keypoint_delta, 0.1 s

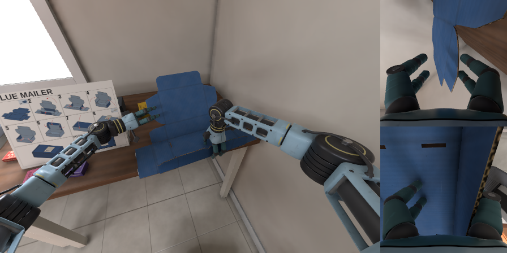R 105 515 418, -2 100 4, 36 4 -93, 66, tips 19 -46 130, 19 37 131, -19 37 131, -19 -43 130. L -173 399 527, 77 6 63, -51 66 55, 58, tips 19 37 131, 19 -37 131, -19 -37 131, -19 37 131. Base. Head 4 42. Camera 1309, 0 67 74, 100 0 0

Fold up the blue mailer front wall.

R499512502506504486504497495t500504501i500502500m500501500r500502501 L527496519506503497508501485t500501500i500499500m500499500r500501500 B500500500
